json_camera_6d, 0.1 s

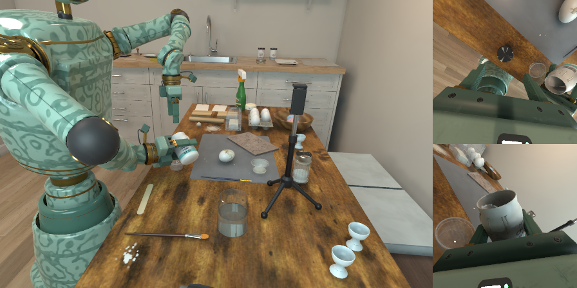R -88 14 911, 86 -11 50, 36 -58 -73, 61. L -161 -106 1031, -2 91 41, 34 39 -86, 82. Camera 482, 2 -91 -41
{"right": {"position": [-0.088, 0.014, 0.911], "rotation": [-0.373, -0.809, 0.455, 0.357, -0.577, -0.734], "gripper": 0.061}, "left": {"position": [-0.161, -0.106, 1.031], "rotation": [0.941, -0.120, 0.315, 0.336, 0.393, -0.856], "gripper": 0.082}}

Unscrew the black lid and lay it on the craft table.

{"right": {"position": [-0.088, 0.014, 0.911], "rotation": [-0.373, -0.808, 0.455, 0.356, -0.578, -0.734], "gripper": 0.051}, "left": {"position": [-0.161, -0.106, 1.031], "rotation": [0.941, -0.121, 0.315, 0.337, 0.393, -0.856], "gripper": 0.082}}
